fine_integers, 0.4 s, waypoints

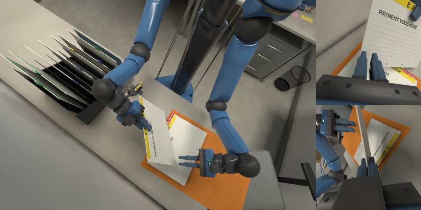R 576 186 194, -17 78 -61, 71 -33 -62, 6. L 562 378 160, 53 -64 -56, -76 -65 2, 13. Base. Camera 681 260 760, -34 -19 -92, -69 71 11
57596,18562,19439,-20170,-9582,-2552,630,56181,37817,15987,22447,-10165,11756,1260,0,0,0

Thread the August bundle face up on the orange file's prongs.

55146,20232,17015,-19701,-6043,-2191,31,52728,40647,13088,25041,-9067,11245,1260,1,-14,-1
